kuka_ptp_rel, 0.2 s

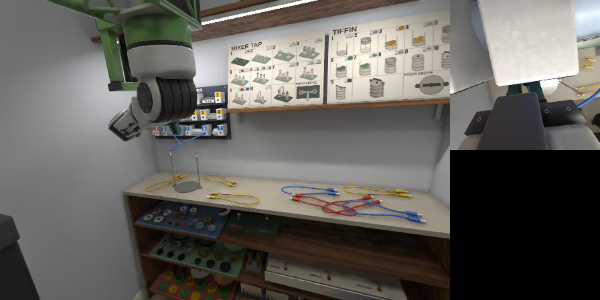R joints -67 73 55 63 -63 -88 15, 900 368 292, 40 0 -92, -1 -100 0, 21. Torso joints 463. Base. Camera -94 -295 476, 90 34 -26, 34 -94 -7

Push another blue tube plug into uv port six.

PTP_REL {A1 -2.61, A2 -3.18, A3 -1.16, A4 4.68, A5 0.36, A6 3.63, A7 -0.15}
